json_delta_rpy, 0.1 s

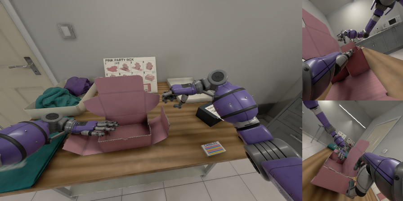R 555 -148 160, 9 43 -90, 17 88 44, 22, tips 17 21 106, 17 73 108, 6 44 74, -10 40 66. L 511 191 13, -16 -50 -85, -12 87 -48, 28, tips 55 -104 75, 26 -141 100, 5 -153 102, -18 -144 98. Base. Camera 189 -12 463, 80 -11 -59, -13 -99 0

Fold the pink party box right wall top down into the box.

{"left": {"grip": 0.30, "index": {"index_x": -0.3, "index_y": 3.8, "index_z": 3.8}}}
